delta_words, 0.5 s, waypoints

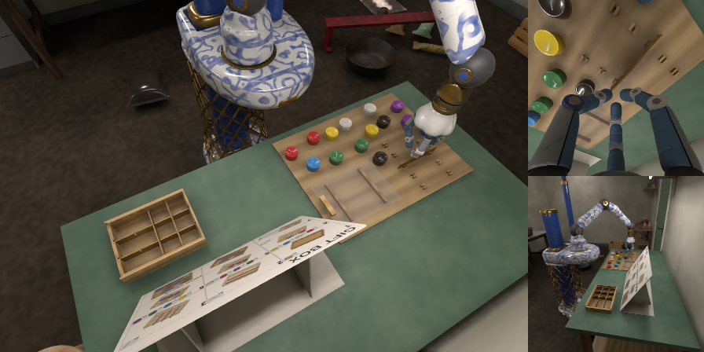R 400 644 486, -1 100 -1, 60 0 -80, 14, tips 0 -15 147, 13 8 146, -13 8 147. Base. Camera 1511, 0 85 52, 100 0 0

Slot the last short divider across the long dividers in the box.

R right 41 down 7 away 13 cw 9 tipright 1 close 1i500500500m501500499
